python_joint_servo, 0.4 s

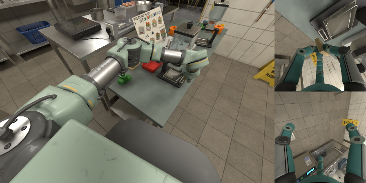R joints 126 65 -69 117 -150 157 -146, 403 -372 453, 54 -13 -83, 51 -74 44, 142, tips 0 -82 147, 71 41 147, -71 41 147. L joints 87 7 -95 77 -147 83 131, 660 -37 102, 54 -7 -84, 20 98 5, 6, tips 0 16 146, 5 -6 144, -6 -6 144. Torso joints 313. Base. Head 27 52. Camera 93 31 561, 55 28 -79, 45 -89 0
right.servo_j([2.193, 1.129, -1.200, 2.049, -2.623, 2.741, -2.556])
right.gripper.move(0.142)
right.move_thumb(0.000, -0.082, 0.147)
right.move_index(0.071, 0.041, 0.147)
right.move_middle(-0.071, 0.041, 0.147)
left.servo_j([1.515, 0.119, -1.664, 1.340, -2.569, 1.453, 2.290])
left.gripper.move(0.006)
left.move_thumb(0.000, 0.016, 0.146)
left.move_index(0.005, -0.006, 0.144)
left.move_middle(-0.006, -0.006, 0.144)
torso.move(0.313)
base.move(0.000, 0.000, 0.000)
head.move(0.464, 0.907)

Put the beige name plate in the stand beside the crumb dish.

right.servo_j([2.198, 1.128, -1.203, 2.046, -2.623, 2.743, -2.559])
left.servo_j([1.441, 0.082, -1.655, 1.142, -2.552, 1.325, 2.215])
left.gripper.move(0.002)
left.move_thumb(0.000, -0.004, 0.135)
left.move_index(-0.008, 0.010, 0.132)
left.move_middle(0.006, 0.009, 0.133)
head.move(0.462, 0.907)
